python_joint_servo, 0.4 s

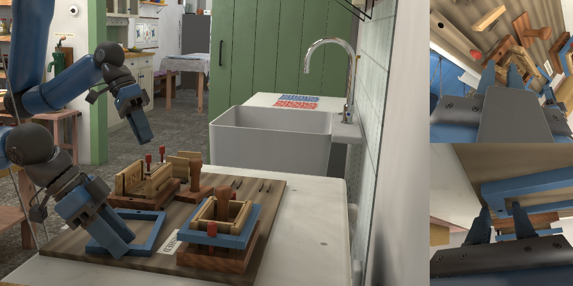R joints 11 -13 115 16 -62 -24, 498 -243 31, 67 12 -73, -17 98 0, 38. L joints -9 -20 143 7 -90 52, 390 135 127, 51 -21 -83, 51 -71 49, 23. Torso joints 712. Base. Camera 825 -974 397, -22 95 -23, 97 24 4
right.servo_j([0.200, -0.226, 2.005, 0.288, -1.077, -0.420])
right.gripper.move(0.038)
left.servo_j([-0.165, -0.347, 2.487, 0.127, -1.566, 0.903])
left.gripper.move(0.023)
torso.move(0.712)
base.move(0.000, 0.000, 0.000)

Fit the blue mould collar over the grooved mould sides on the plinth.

right.gripper.move(0.000)
